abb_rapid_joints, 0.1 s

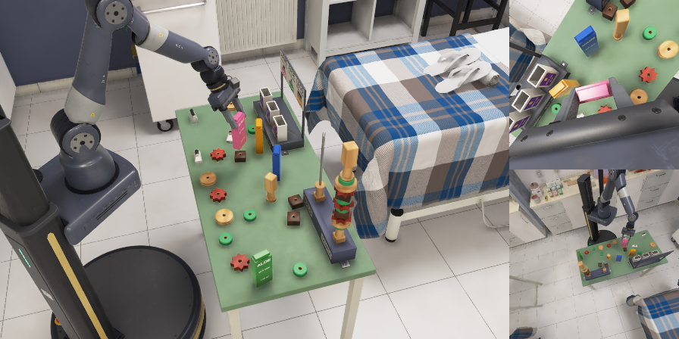R joints 24 34 95 -35 41 82, 458 -269 962, 6 -44 -90, -99 -15 1, 51. Torso joints 527. Base. Camera -528 -1029 1934, 59 42 -69, 55 -83 -4
MoveAbsJ [24.1,34.3,95.2,-34.6,41.3,81.8], vmax, fine, tool0;
g_MoveTo 51.3;
Set_torso [526.7];
Set_base [0.0,0.0,0.0];

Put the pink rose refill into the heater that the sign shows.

MoveAbsJ [18.8,34.5,92.7,-32.5,42.2,78.2], vmax, fine, tool0;
g_MoveTo 47.7;
Set_base [-0.1,-0.1,0.0];
